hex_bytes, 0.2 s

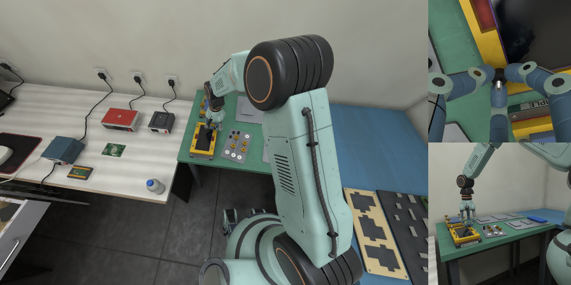R 7 633 450, 0 100 0, -57 0 82, 12, tips 0 -14 147, 12 7 147, -12 6 147. Base. Camera 1503, 0 87 49, 100 0 0

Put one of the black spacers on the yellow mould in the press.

8007FF80F800800800FFF800800800800800800800800800800800800
